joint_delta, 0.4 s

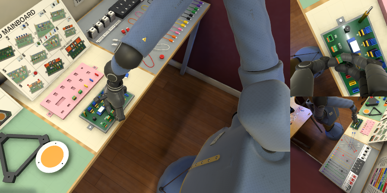R joints 143 14 -128 125 -35 27 -134, 569 58 763, 1 15 -99, 90 -43 -5, 0, tips 0 -11 157, 15 13 159, -15 0 155. Torso joints 320. Base. Camera 233 352 1618, 27 -44 -85, -83 -56 3

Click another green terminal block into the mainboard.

R501502502501499501501500t500504497i500495498m500499499 B500500500
